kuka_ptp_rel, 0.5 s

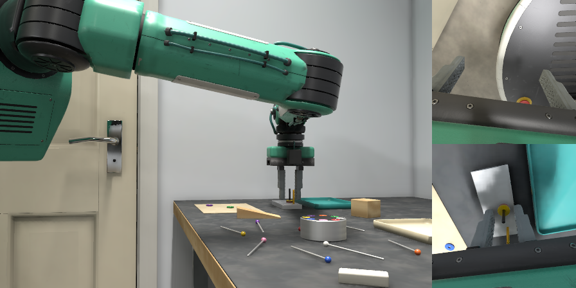R joints 78 37 -81 76 -99 89 -8, 698 -255 881, -1 1 -100, 73 -68 -1, 29. L joints -44 11 -9 93 0 -43 2, 84 263 405, 9 0 -100, -21 -98 -2, 110. Torso joints 610. Camera -268 -837 979, 76 65 3, 65 -76 0

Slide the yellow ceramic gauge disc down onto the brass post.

R: PTP_REL {A1 -0.27, A2 -0.03, A3 -0.10, A4 -0.09, A5 -0.15, A6 -0.32, A7 -0.05}
